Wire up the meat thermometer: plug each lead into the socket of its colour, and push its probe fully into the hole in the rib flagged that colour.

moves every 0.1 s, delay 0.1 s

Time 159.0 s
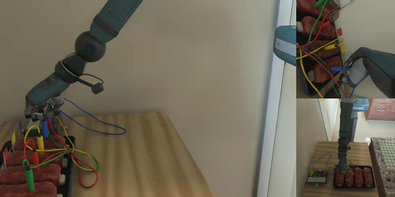C519 R429586455475590537416499445000t517534606i519552608m506543575e526475458

R500503500t504525483i505479481m500500497
R500506500t504525482i505477480m500500497
R500510500m500500497
R500515500m500500497
R501518500t504525482m500500497
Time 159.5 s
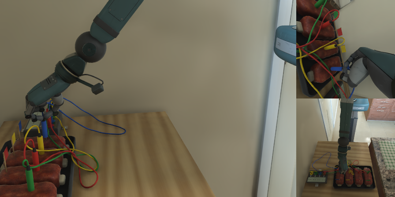C519 R429586455475590537416499445000t517537606i519553608m506543570e526475458

R501519500m500500497
R501517501
R501520501m500500497
hold
R501520501
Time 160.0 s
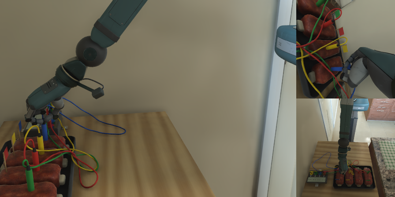C519 R428588455474589536416498445000t517536605i519553608m506543566e525478458

Rm500501498
hold
R501518501
R501512501
R501505501
R500501501
R500498501
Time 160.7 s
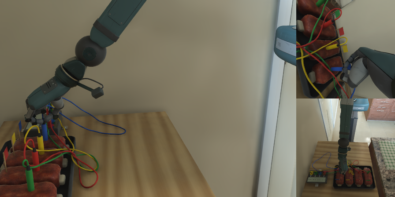C519 R428588455475590536416499445000t517536606i519553608m506544563e526477458

R500497501
Rt505526481i506476479m500501500
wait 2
R499499500t505527480i506476478
Rt503520486i504483485m500499502
R500496499t502507496i501497494m500498507
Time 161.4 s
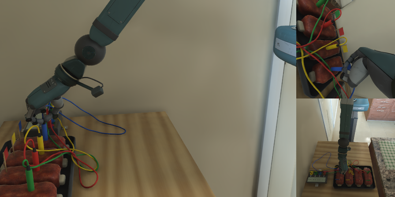C519 R429588455475590537416500445000t517537607i519552609m506545563e526476458

R501492498t501496499i499509498m500499507
R503486497500499500500t500494500i498511500m500499509
R504482495t500494502i499509503
R505478495t500493501i499507501
R507475495t499494500i499506500
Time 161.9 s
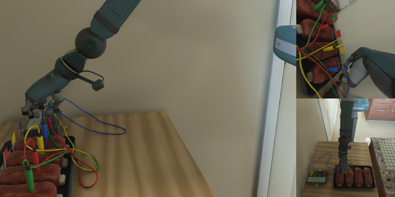C519 R429582454475590536417499444004t518533606i518561608m506543573e527472457

R513468494497501504500t499494500i499506500
R521463494494504507500t499495500i499505500
R529465495492505509500t500495500i500505500
R533472496492504508500t500494500i500505500
R532481496494503506500t499494500i499506500
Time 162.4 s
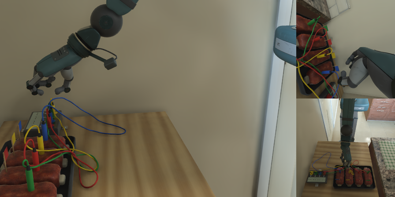C519 R438566450468589531415488448016t517525607i517569608m506543574e536455457

R529488497496501504500i499505500
R523493498t499494500i499506499
R516496498
R508499499t500497500i500502500
hold
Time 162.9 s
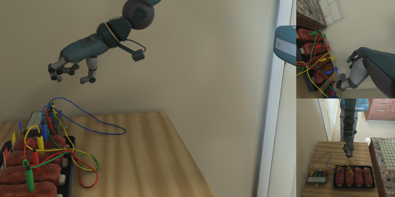C519 R451559448462589527415479451028t516517607i516577607m506543574e544445456

hold
hold
hold
hold
hold
